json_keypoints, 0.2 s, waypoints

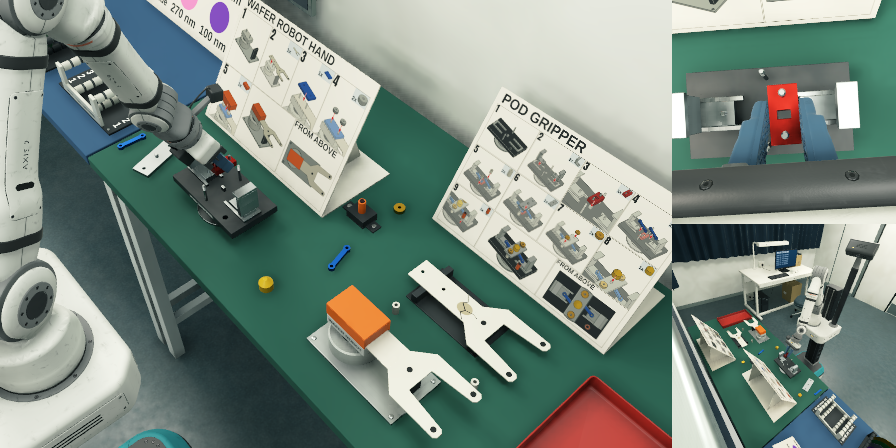R 516 168 151, 48 0 -88, 1 -100 0, 23. Base. Camera 24 -737 1142, 42 49 -76, 75 -66 0
{"arm": {"points": [458.1, 167.5, 256.4, 515.5, 189.7, 151.2, 516.1, 146.3, 151.3]}, "base": [0.0, 0.0, 0.000]}

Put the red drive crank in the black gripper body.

{"arm": {"points": [457.0, 185.7, 237.4, 519.2, 196.2, 134.8, 519.1, 175.8, 134.7]}}
